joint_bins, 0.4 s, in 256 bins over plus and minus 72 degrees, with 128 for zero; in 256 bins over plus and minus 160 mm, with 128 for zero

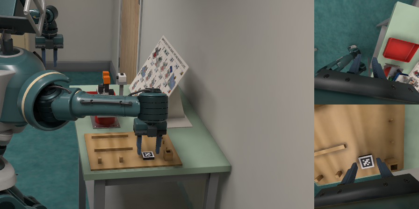R joints 108 60 -122 114 -88 71 -8, 410 -278 28, 0 1 -100, 86 -51 -1, 56. L joints 108 71 -89 120 -75 102 -70, 364 301 186, -1 -1 -100, 86 -50 -1, 32. Torso joints 321. Base. Camera -681 -1425 930, 64 65 -41, 74 -67 7

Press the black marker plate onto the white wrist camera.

126 127 126 127 126 125 128 130 128 128 128 128 128 128 128 75 128 128 128 128
